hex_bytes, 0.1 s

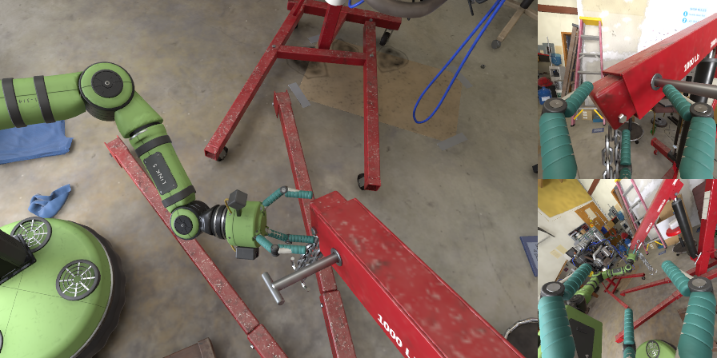R -536 380 -168, 89 7 46, 45 9 -89, 102. L 115 614 228, 95 -27 -15, -27 -48 -84, 102. Camera 1550, 6 88 46, 100 -7 0

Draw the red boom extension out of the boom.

8008008008008008000007FF7FD82080080080000F
